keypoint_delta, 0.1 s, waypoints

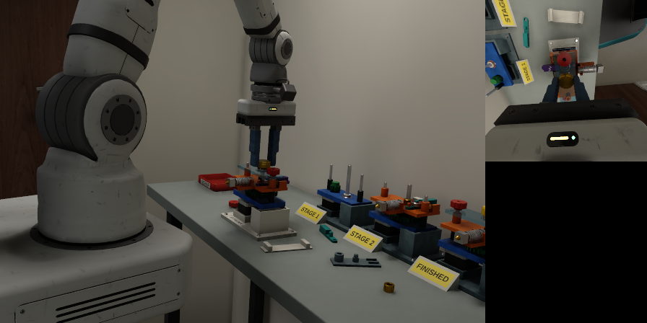R 52 205 1035, -1 100 -1, -89 -1 -46, 28. Base. Camera 349, 1 20 98, 100 -5 0

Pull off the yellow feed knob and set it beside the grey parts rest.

R500503500475499487525500513 B500500500
